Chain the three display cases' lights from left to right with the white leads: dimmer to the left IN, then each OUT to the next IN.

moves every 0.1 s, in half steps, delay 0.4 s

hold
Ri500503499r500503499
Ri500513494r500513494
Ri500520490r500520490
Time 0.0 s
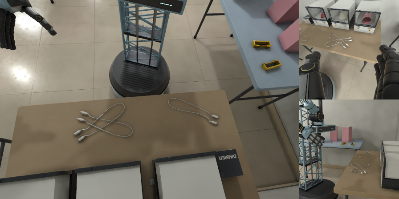C567 R385641374537553423408509462152t500408676i530590678m500590678r470590678e407507465

Ri500528482r500528482
Ri500522485r500522485
Ri500515489r500515489
Ri500508494r500508494
hold
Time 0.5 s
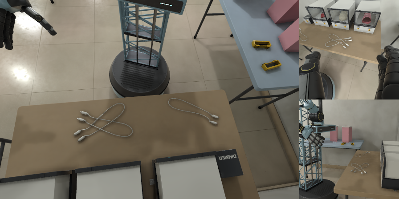C567 R385641374537553423408509462152t500408676i530605672m500590678r470605672e407507465

hold
R512502494505498502500t500504500m500497500
R531506482513494502500t500507500m500493500
R550510467521490505500t500510500m500490500
R564512458526488507500t500511500m500489500
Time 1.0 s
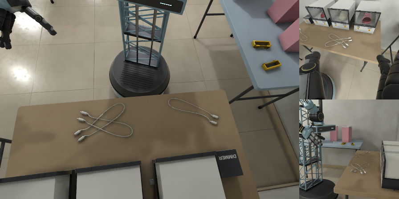C567 R385641374537553423408509462152t500407676i530624658m500590678r470624658e407507465

R573514453529486508500t500510499m500490499
R579514452531486511500t500508499m500490499e544464420
R581516451530486514500t500506499m500489499e548466423
R581514451526486516500t500506500m500489500
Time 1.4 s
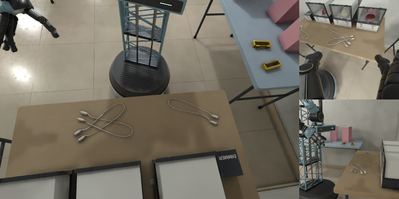C567 R392643369539561431410511459142t500416676i530623658m500581679r470623658e411501455

R581516453524486515500t500507500m500489500
R581516456522486516500t500508500m500489500
R578516459520486517500t500508500m500488500
R580516463517486516500t500509500m500488500
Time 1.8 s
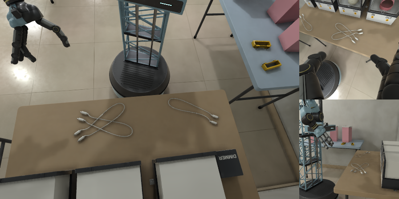C567 R408647360540576449413513453120t500425676i530623658m500568678r470623658e421495439

R581516465515486515500t500509500m500488498
R580518467513486516500t500509500m500488492
R577518471511488517500t500509500m500488488
R577516471508488516500t500509500m500489485
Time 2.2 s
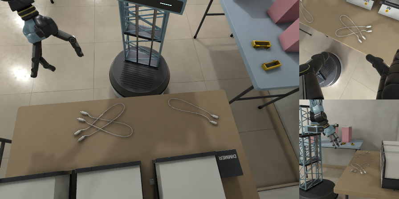C567 R422651352536586463416512447101t500432676i530623658m500557678r470623658e429491427

R576516474506488515500t500509500m500490489
R577518475506488515500t500510497m500490494
R579518479503488514500t500511491m500490498
R581518478503488514500t500512487m500495500
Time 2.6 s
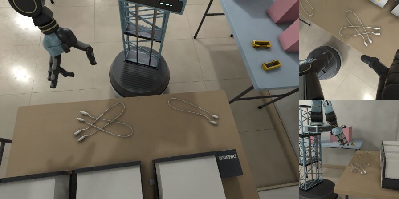C567 R438655346529592474420508440076t500441676i530623658m500540671r470623658e440489414

R584520479500488513500t500511484m500495500
R588522479498488514500t500510489m500496500
R594524480498486513500t500509494m500496500
R599524482496486513500t500507498
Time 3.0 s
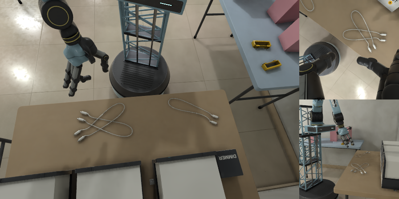C567 R454659341521596480425503434052t500453673i530623658m500528660r470623658e451488403

R604526484495486512500t500506500
R607526485491486509500t500505501
R608526486490486507500t500501501
R606526487489486506500t500502499i500500499m500496498r500500499e554522456
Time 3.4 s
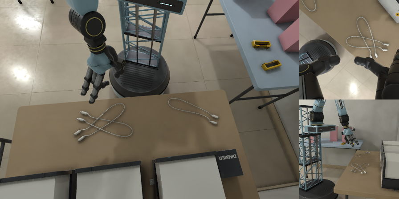C567 R475664336513597481432495427031t500468657i530623658m500522660r470623658e468489390

R608528486488488502500t500501500i500501499m500499500r500501499e548526454
R605528486487488500500t500504500i500502498m500501500r500502498e537530454
R604528488486488498500t500503499i500503498m500497499r500503498e527536452
R604528488487490496500t500501500i500503497m500501500r500503497e519542450
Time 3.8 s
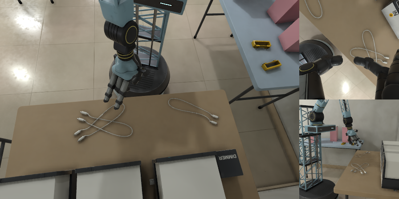C567 R494669333509597477439487421026t500472658i530623658m500522660r470623658e478491383

R604530488486492491500t500502500i500503497r500503497e511548447
R604530487485492490500i500502498m500502501r500502498
R604532488486492487500
R604534488485492485500
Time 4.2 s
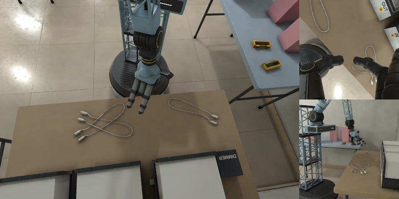C567 R516674330510595470447479418022t500475658i530622660m500521660r470622660e488497373

R603536489487494484500
R600536488488494481500
R601538490489494479500
R599540491491496478500
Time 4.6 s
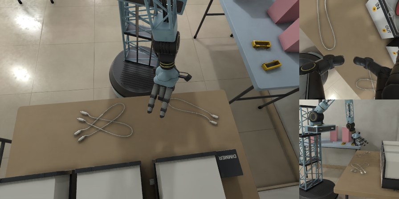C567 R541682327518590461451474417021t500476658i530625657m500521660r470625657e492511359

R598542489492496475500
R599544491493496474500
R593546492495496473500
R587546493495496473500
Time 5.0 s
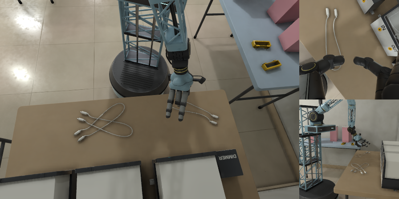C567 R562689325530584455451474417021t500476658i530625657m500521660r470625657e493528347

R576540494496496475500
R564536493498496479500
R554530495499496480500
R545526495500498482500
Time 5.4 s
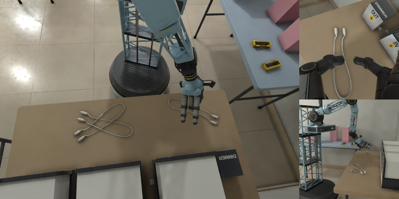C567 R582698323545576453449479417021t500476658i530625657m500521660r470625657e492551337

R528516497
hold
hold
R496500497499500498500
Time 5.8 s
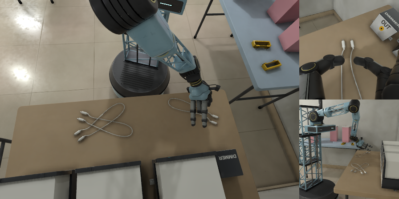C567 R595705322555569453448484416021t500476658i530625657m500521660r470625657e491564333

hold
hold
R521510489500496500500
R541522479502494499500
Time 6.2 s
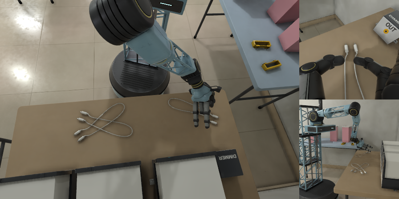C567 R599706322558567453448487416021t500476658i530625657m500521660r470625657e489571332

R548532475502494499500
R538532478500496500500
R523532488
R511532494
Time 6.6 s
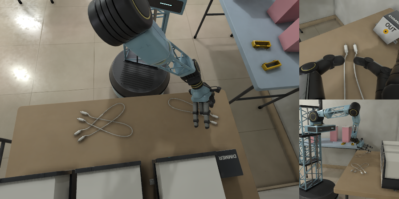C567 R600707321559566454448487415021t500476658i530625657m500521660r470625657e490572331

R502528499
R498520501
hold
hold
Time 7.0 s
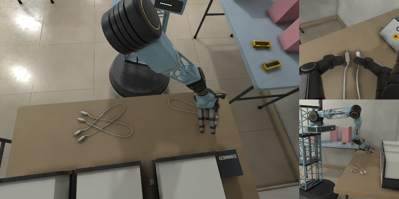C567 R608714317560567456451487414021t500476658i530625657m500521660r470625657e495578330

R500500500
hold
hold
R500502500
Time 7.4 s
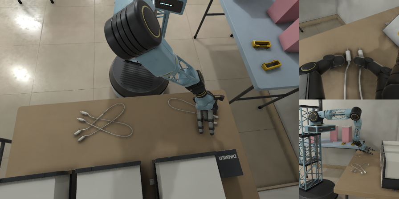C567 R608718316560566456451487414021t500476658i530625657m500521660r470625657e496582330

hold
R500504500
R500504500
R500506500
R500500500
Rt500499501
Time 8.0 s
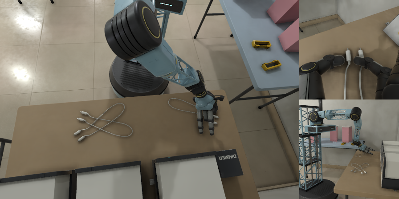C567 R608719316560566456451487414021t500476658i530625657m500521660r470625657e496583330

hold
hold
hold
hold
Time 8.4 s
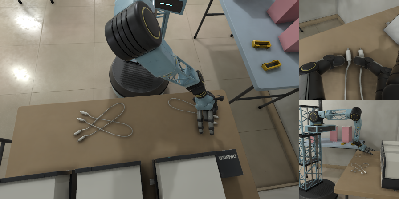C567 R608719316560566456451487414021t500477658i530625657m500521660r470625657e496583330

R500502500t500501500m500498500
R500504500t500505500m500495500
hold
R500504500m500495500
Rt500503501m500495500
Rt500503501m500495500
Rm500495500
Rt500503500m500495500
Rt500501499m500497498
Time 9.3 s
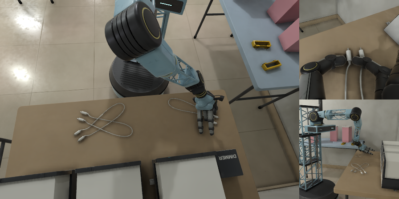C567 R609719317560566456451487414011t500481657i530625657m500516660r470625657e496584330

Rt500505496i500495505m500490493r500495505
Rt500510494i500493506m500483489r500493506
Rt500512493i500493506m500481488r500493506
Rt500513493i500492506m500480488r500492506
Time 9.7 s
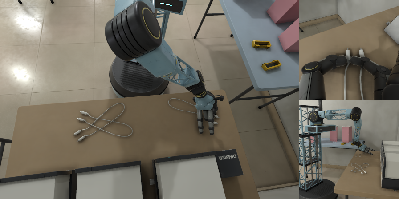C567 R609719317560566456451487414006t500483658i530625657m500512661r470625657e496583330

Ri500492506r500492506
Ri500492506
Rt500514492i500492505r500492506
Ri500492505
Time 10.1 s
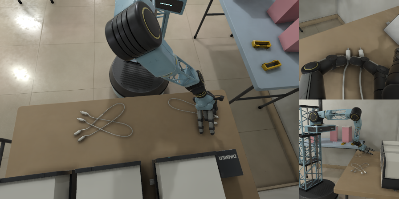C567 R608719316560566456451487414005t500483658i530619662m500511659r470622659e496583330

Ri500492505
Ri500509493r500507494
Ri500512492r500511490
hold
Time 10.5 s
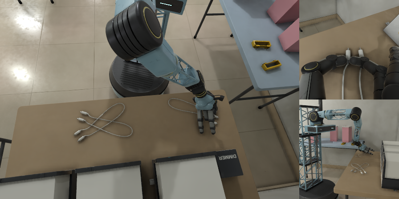C567 R608719316560567455451486414005t500483658i530610669m500511660r470620661e497583330

Rt500513492i500511491r500507493
Ri500509492r500499500
Ri500509492r500497503
Ri500505496
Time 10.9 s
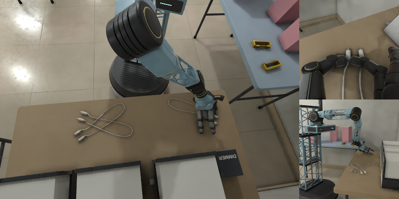C567 R608719316560567456451486414005t500483658i530612667m500512660r470624658e497583330

hold
hold
hold
R500490500500502500500
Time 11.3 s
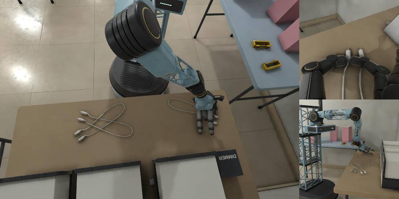C567 R608719316560566456451487414005t500483658i530624658m500512660r470628654e496583330

R500474500500508500500
R502456499500518500500
R502450499500528500500
R500450487500534500500
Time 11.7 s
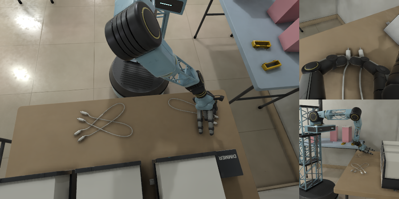C567 R608719316560567456451487414005t500483658i530626656m500511660r470627655e496583330

R497454477500538500500
R494464463498538501500
R494478454499538503500
R492490446499540503500
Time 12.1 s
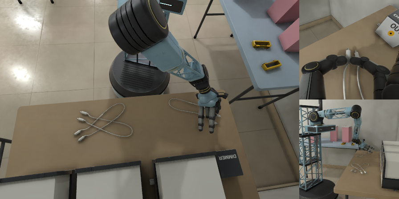C567 R608711316554567448439488422005t500483658i530626656m500511660r470626655e499577330

R491498444500540500500
R491502444498540501500
R494504445498538501500
R496510445500538500500
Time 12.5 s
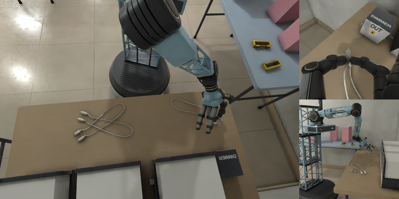C567 R607704306535567435419488443005t500483658i530626656m500511660r470626655e508572332

R495514448501538502500
R498516454501536502500
R505518461498530501500
R506516472498524501500
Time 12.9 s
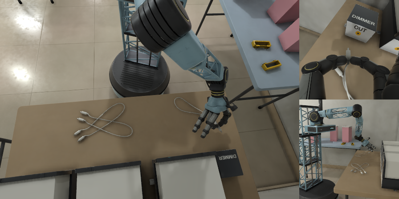C567 R605706295517567428406488467005t500483658i530626656m500511660r470626655e514576332

R503512480500516500500
R502506490500508500500
hold
hold
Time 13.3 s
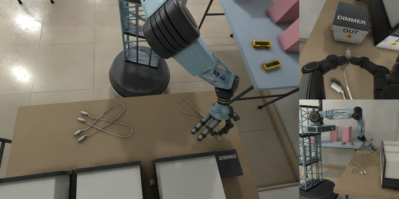C567 R604709286500567426402487488005t500483658i530626656m500511660r470626655e522582332

hold
R498498501
R500498500
R502498490
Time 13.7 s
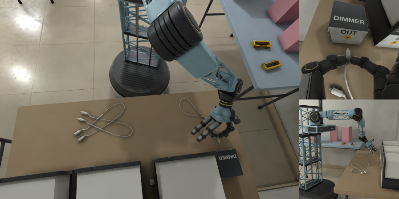C567 R605710285498567426401487492005t500483658i530626656m500511660r470626655e523584332

R504500482
R504500478501500502500
R504500478
R504498478
R502498478502500499500e495506498
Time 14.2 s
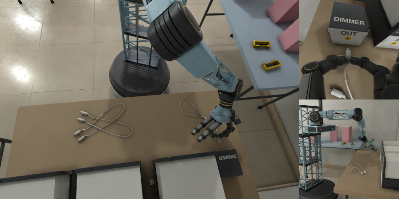C567 R605710284498567426401487492005t500483658i530626656m500511660r470626655e523584332

R502498483e495506498
R502500486e497504499
R502500490e500502500
R501500493e500500500
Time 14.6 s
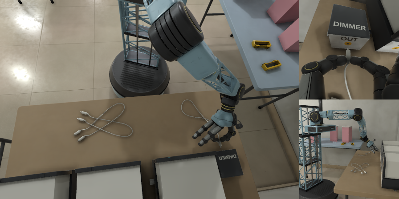C567 R606710279497568426401486491005t500483658i530626656m500511660r470626655e524584332

R499498494e500500500
R499498494e497502499
R500500491
R499500489
